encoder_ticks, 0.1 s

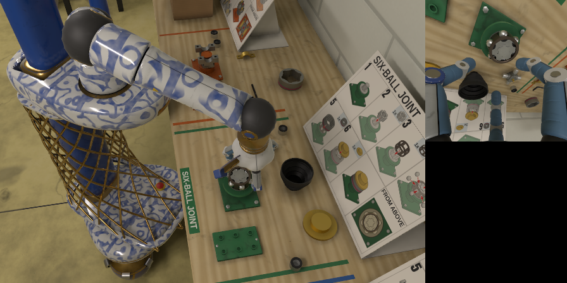R joints 48 56 57 81 -31 70 -118, 564 -77 122, -8 27 -96, -59 77 26, 69, tips 0 -43 147, 36 21 147, -36 21 147. Torso joints 590. Base. Camera 751 -594 867, -32 56 -77, 87 49 0
2595,2689,2695,2975,1692,2841,705,69,0,-43,147,36,21,147,-36,21,147,590,0,0,2048

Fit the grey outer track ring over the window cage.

2618,2594,2718,3139,1677,2678,810,93,0,-55,147,47,27,147,-48,27,147,589,0,0,2048
